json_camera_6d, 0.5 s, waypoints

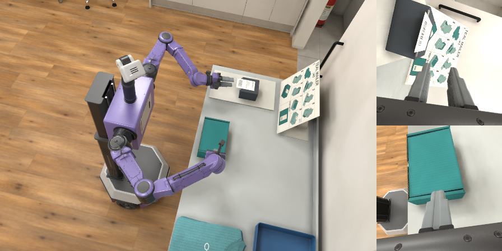R 141 138 1652, 9 -18 98, 98 19 -5, 0. L 260 -264 1934, 99 6 16, 16 -62 -77, 31. Base. Camera 1630, 7 -52 -85
{"right": {"position": [0.141, 0.138, 1.652], "rotation": [0.178, -0.965, -0.193, 0.980, 0.191, -0.052], "gripper": 0.000}, "left": {"position": [0.260, -0.264, 1.934], "rotation": [-0.049, -0.786, 0.616, 0.163, -0.615, -0.771], "gripper": 0.031}, "base": [0.000, 0.000, 0.000]}

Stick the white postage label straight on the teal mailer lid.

{"right": {"position": [0.147, 0.143, 1.644], "rotation": [0.203, -0.968, -0.147, 0.976, 0.212, -0.050], "gripper": 0.000}, "left": {"position": [0.263, -0.283, 1.944], "rotation": [-0.064, -0.846, 0.529, 0.073, -0.532, -0.843], "gripper": 0.031}, "base": [0.000, 0.000, 0.000]}
